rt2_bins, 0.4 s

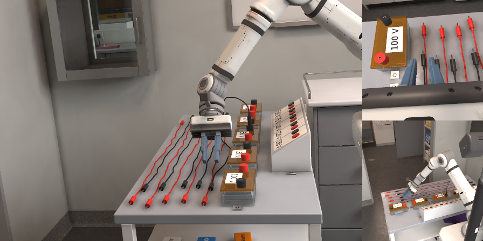R 581 352 76, -4 70 -71, 100 6 0, 22. Camera 351 1624 516, 22 -94 -25, -97 -21 -9

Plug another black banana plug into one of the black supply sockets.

0 128 129 118 129 127 126 205
